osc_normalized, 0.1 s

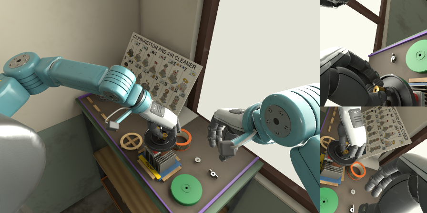R 478 -238 266, 0 0 -100, 76 66 0, 22, tips 15 28 125, 24 65 125, 7 66 126. L 522 -73 166, 25 5 -97, -38 93 -5, 5, tips 17 -37 123, 23 -58 124, 5 -57 124. Base. Camera 160 -263 620, 67 38 -64, 52 -85 4

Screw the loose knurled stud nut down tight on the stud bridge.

[0.000, 0.000, 0.000, 0.000, 0.000, 0.000, 0.53, 0.000, 0.000, 0.000, 0.000, 0.000, 0.000, 0.000, 0.000, 0.000, 0.000, 0.000, 0.000, 0.002, 0.005, 0.060, 0.89, -0.004, 0.049, 0.018, 0.004, -0.023, 0.008, 0.002, -0.027, 0.012, 0.000, 0.000, 0.000]
